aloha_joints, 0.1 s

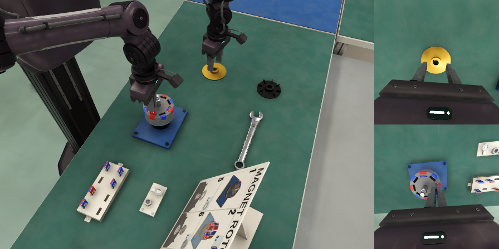R joints 118 9 -112 106 -66 22 -9, 402 18 139, 0 0 -100, 26 -97 0, 4. L joints 116 73 -130 115 -73 0 132, 398 351 45, 0 0 -100, 4 -100 0, 48. Torso joints 731. Base. Camera 812 -339 812, -35 45 -82, 79 61 -1
[2.020, 1.266, -2.273, 2.001, -1.267, 0.003, 2.300, 0.44, 2.066, 0.153, -1.947, 1.849, -1.155, 0.389, -0.150, 0.04, 0.731, 0.000, 0.000, 0.000]

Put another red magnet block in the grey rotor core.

[2.019, 1.265, -2.273, 2.000, -1.267, 0.003, 2.300, 0.44, 2.049, 0.151, -1.959, 1.847, -1.145, 0.370, -0.152, 0.00, 0.731, 0.000, 0.000, 0.000]
